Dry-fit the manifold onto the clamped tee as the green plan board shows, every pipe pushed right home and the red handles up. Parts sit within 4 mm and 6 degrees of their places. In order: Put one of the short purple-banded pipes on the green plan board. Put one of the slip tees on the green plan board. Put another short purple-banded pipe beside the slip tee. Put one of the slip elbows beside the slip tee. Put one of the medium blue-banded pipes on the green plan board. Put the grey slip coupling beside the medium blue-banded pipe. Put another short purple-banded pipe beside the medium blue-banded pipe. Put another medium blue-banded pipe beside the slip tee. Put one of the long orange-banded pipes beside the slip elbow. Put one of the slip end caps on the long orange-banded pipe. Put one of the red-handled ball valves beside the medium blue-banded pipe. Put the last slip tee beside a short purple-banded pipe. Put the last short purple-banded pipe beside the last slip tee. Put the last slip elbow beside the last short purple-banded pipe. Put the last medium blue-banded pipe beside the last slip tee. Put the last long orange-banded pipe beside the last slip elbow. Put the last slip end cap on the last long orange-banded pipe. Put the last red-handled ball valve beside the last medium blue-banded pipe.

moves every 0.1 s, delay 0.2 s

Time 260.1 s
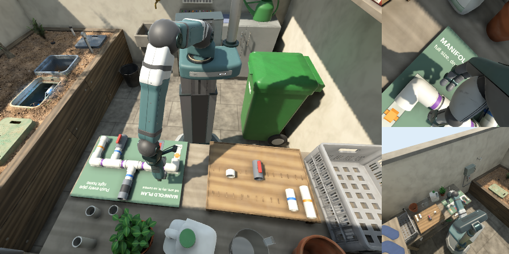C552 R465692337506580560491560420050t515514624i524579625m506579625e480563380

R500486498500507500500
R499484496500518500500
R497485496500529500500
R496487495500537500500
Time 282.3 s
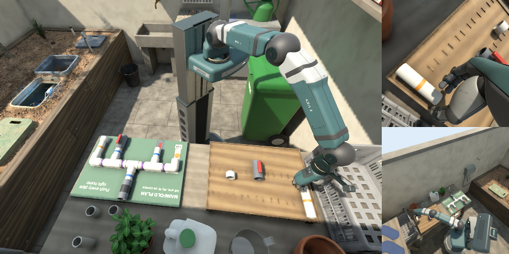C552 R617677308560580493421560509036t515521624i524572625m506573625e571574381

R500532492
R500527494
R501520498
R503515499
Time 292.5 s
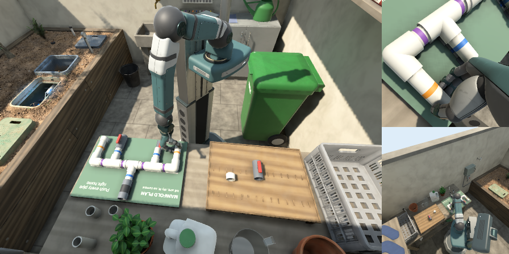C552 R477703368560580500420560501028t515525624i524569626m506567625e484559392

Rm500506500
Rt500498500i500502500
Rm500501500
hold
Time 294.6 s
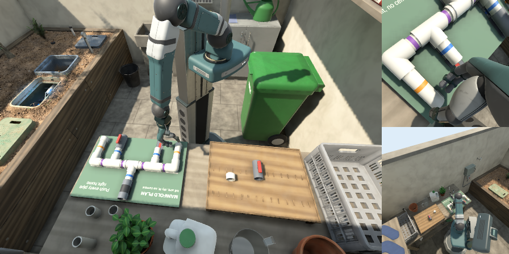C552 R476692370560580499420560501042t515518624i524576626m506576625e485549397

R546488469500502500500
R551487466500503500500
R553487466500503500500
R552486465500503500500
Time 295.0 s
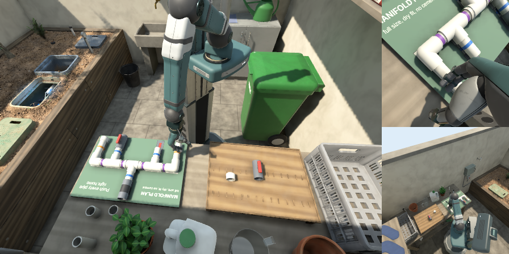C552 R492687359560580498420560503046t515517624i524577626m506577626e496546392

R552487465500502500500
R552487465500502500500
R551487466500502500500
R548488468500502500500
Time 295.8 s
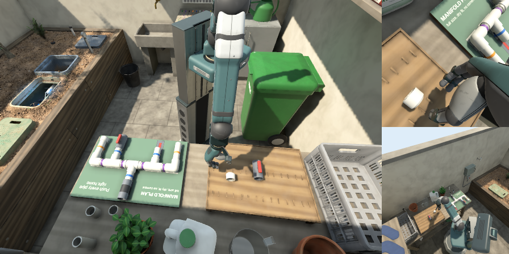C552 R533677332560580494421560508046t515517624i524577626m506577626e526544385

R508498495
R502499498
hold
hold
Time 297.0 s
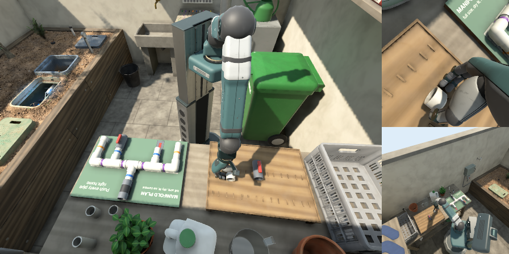C552 R539690325560580493421560509046t515517624i524577626m506577625e531555377

R502505500
R501503500
hold
Ri500501500
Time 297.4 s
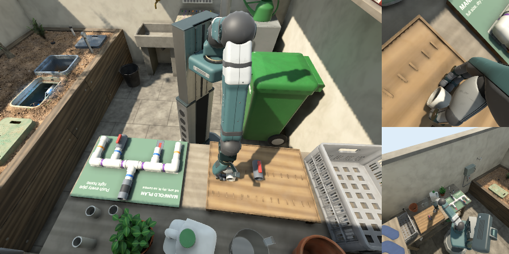C552 R540693325560580493421560509045t515517624i524577626m506577625e532558376

Rm500501500
Ri500502500
Rt500505500i500495500m500495500
hold
Rt500505500
Rt500501500i500495500m500495500
Rt501502500i500499500m500499500
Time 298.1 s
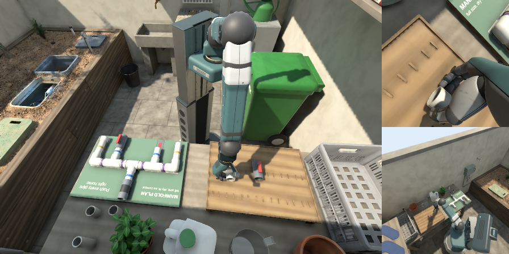C552 R540693325560580493421560509039t515519624i524573625m506574625e532558376

Rt501508499i500497499m500497499
Rt501514497i499496499m500496498
Rt501514497i499494499m500495498
Rt501514497i499493499m500494498
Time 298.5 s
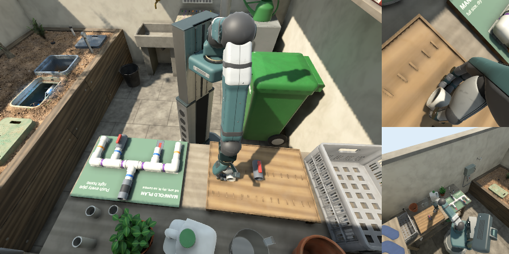C552 R541693325560580493421560509037t515520625i524572625m506572625e532558376

Rm500493498
hold
hold
R499491502
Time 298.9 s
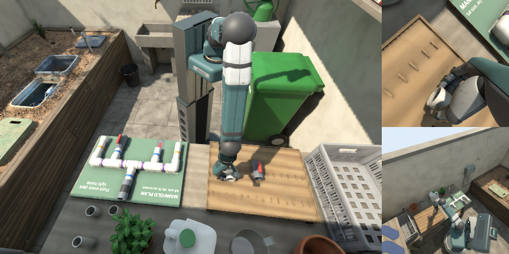C552 R541693325560580493421560509035t515522624i524571625m507572625e532558376

R496482505
R485477514
R474479525
R463484534
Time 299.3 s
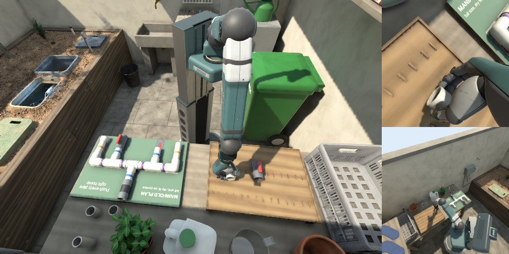C552 R540689326560580493421560509035t515522624i524571625m507571625e531555378

R458489540
R455494543
R455496544501499500500
R455498544
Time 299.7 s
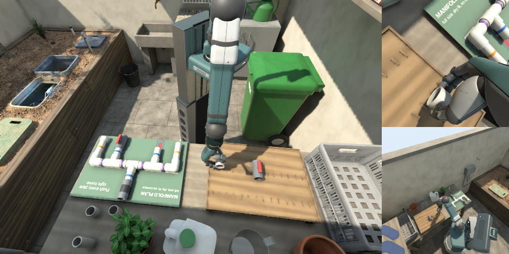C552 R526683339560580492421560509035t515522624i524571625m507571625e523545384

R455498543
R455498543500499500500
R455498543
R455501543
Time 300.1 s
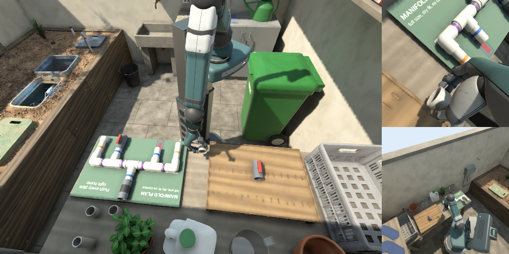C552 R507681357560580493421560509035t515522624i524571625m507571625e509539392

R456507542
R461519536
R467531528
R479537516
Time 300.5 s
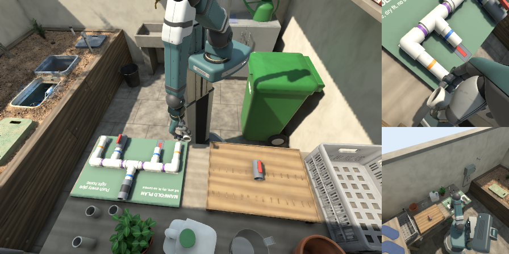C552 R488682375560580494420560508035t515522624i524571625m507571625e494538401

R490536507
R497528501
R499520500
R500510500
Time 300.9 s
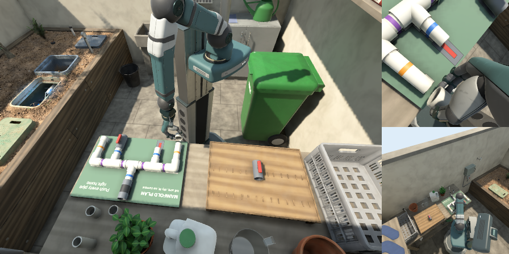C552 R478696383560580494421560508035t515522624i524571625m507571625e482549400

hold
R500500499
hold
hold
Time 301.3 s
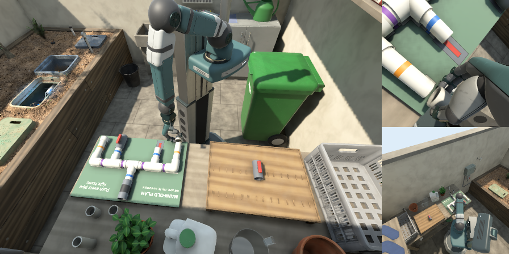C552 R478701383560580494421560508035t515522624i524571625m507571625e480554398

R500503497
R500505494500501500500
R500504494
R499502495
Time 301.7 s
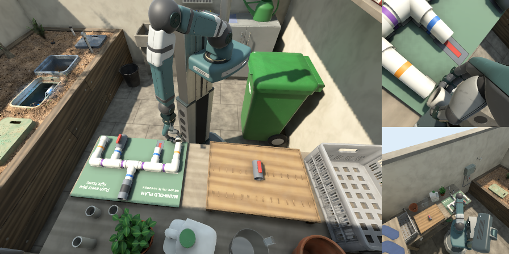C552 R478701382560580494420560508035t515522624i524571625m507571625e480555397

R499501496
R500500496
R500500495
R499499494
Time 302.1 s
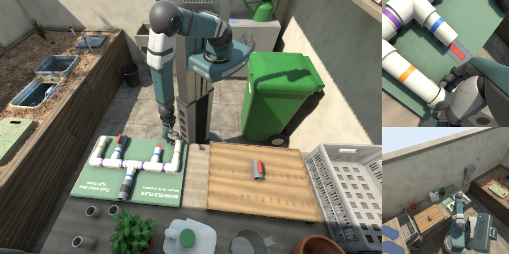C552 R478703380560580493421560509035t515522624i524571625m507571625e480556396

R499499496
hold
hold
R500500497
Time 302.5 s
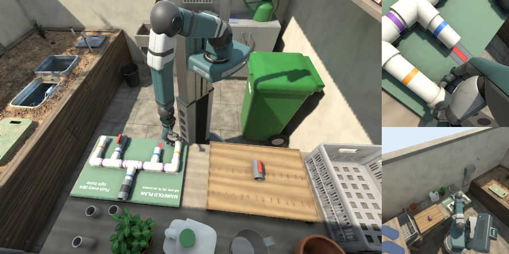C552 R478702378560580493421560509035t515522624i524571625m507571625e481556395

R499500494
R498500493
R498500493
R499499494
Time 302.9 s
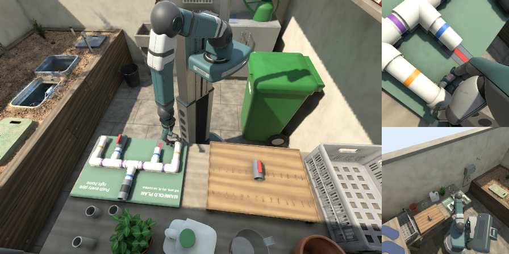C552 R477702376560580493421560509035t515522624i524571625m507571625e481557395

R499499495
R499499497500501500500
R500500499
hold
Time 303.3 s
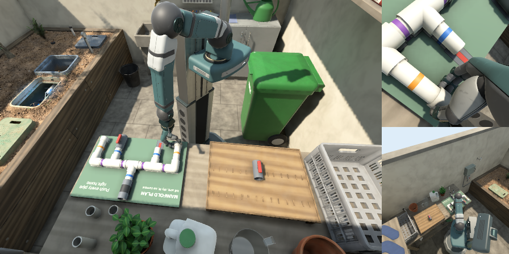C552 R477702374560580493421560509035t515522624i524571625m507571625e482557394

R500500500
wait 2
Rt500506499i500496499m500497499
Rt501500500i500500501m500499500
Rt500498500i500502500m500502500
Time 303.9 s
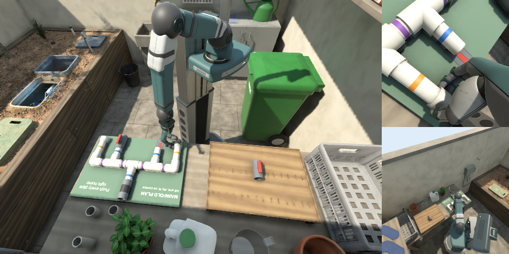C552 R477702374560580493421560509035t515521624i524571625m507571625e482557394

Rt500496500i500504500m500504500
Rt500495500i500507499m500506500
Rt500496500i500505500
hold
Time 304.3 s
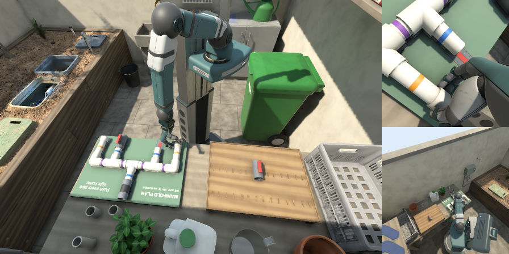C552 R477702374560580493421560510041t515518624i524574626m507574625e482557394

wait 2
R500499500i500502500
R500498500
R499497500i500501500
R498496501
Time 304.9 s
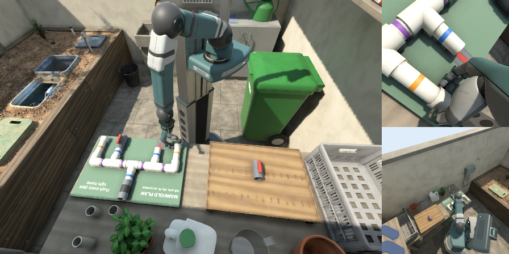C552 R477702374560580493421560509047t515515624i524578626m507578625e482557394

R496493501
R494489502
R494486503
R495483506
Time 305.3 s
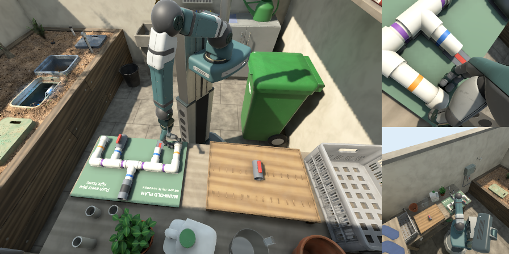C552 R476700374560580493421560510048t515515624i524579626m507578625e482555395

R498482510
R500486509
R500493505
hold
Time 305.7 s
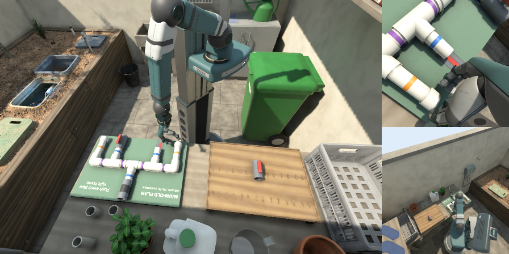C552 R474694377560580493421560510048t515515624i524579626m507578625e482549399

hold
hold
R505492497500498500500t500501500i500499500m500499500
R513485493500494500500
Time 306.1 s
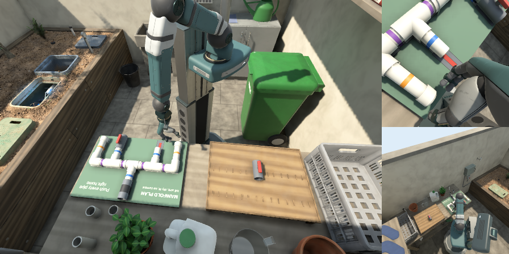C552 R474692378560580493421560510048t515515624i524579626m507578625e482548401

R527484486500485500500
R540486479500476500500
R548488474500467500500
R550490473500461500500
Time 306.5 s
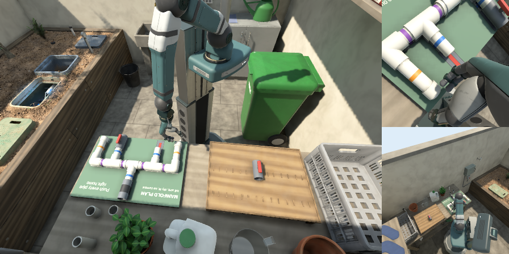C552 R479687375560580499420560501047t515516624i524578626m507577625e488544400

R550491474500458500500
R548492475500457500500
R545493476500457500500
R543494478500458500500
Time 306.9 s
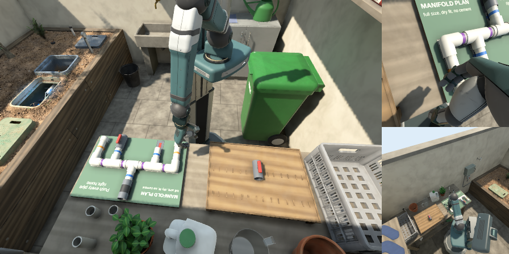C552 R499683366552580529430560461047t515516624i524578626m507577625e503541393

R543494479500457500500
R543494480500457500500
R542494481500458500500
R542494481500458500500
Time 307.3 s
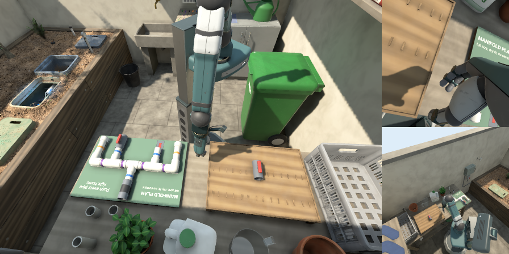C552 R517680358526580554466560427047t515516624i524578626m507577625e517541388

R542494482500458500500
R542494482500458500500
R543494483500459500500
R544494483500458500500
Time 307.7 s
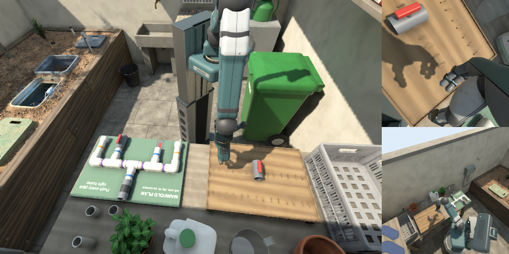C552 R533678350489580559514560421047t515516624i524578626m507577625e531542386

R546494482500458500500
R548493481500458500500
R550493481500459500500
R550494480500462500500
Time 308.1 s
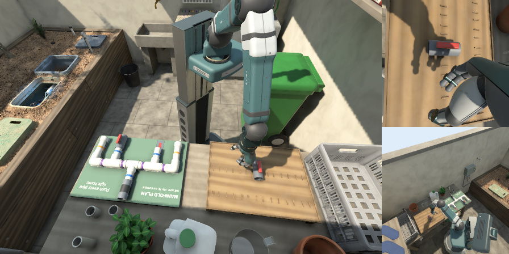C552 R551675342457580542557560444047t515516624i524578626m507577625e544545385

R546498482500469500500
R538501484500478500500
R525506489499487500500
R513510494
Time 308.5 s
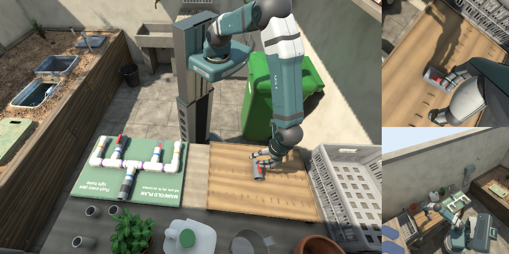C552 R571673333441580515577560481047t515516624i524578626m507577625e556550385

hold
R501503500500500500500
hold
hold
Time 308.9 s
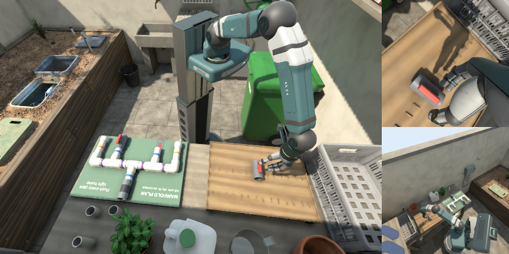C552 R578676330440580507579560490047t515516624i524578626m507577625e561555384

R499514504
R499527508
R499531508500499500500
R499527506
R498520503
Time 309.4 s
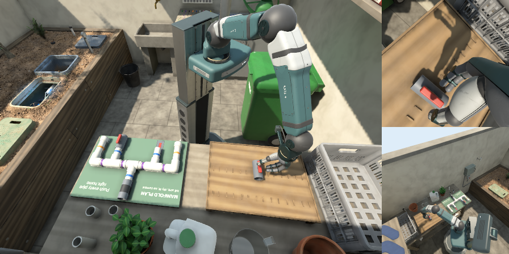C552 R578681332440580507579560491047t515516624i524578626m507577625e561558383

R497515501
R497510500
R497508501
R498505501
